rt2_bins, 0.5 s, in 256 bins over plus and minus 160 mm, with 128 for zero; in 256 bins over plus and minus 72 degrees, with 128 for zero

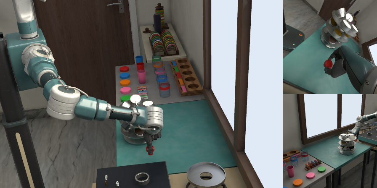R 402 -449 864, -1 0 -100, 24 97 0, 17, tips 15 25 124, 15 68 125, 6 45 62, -10 42 56, -22 42 51. Base. Camera 23 -1631 1745, 26 85 -46, 94 -34 -9

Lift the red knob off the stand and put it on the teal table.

0 128 128 122 128 127 125 250 128 128 128 128 128 128 128 128 128 128 128 128 128 128 128 128 128 128
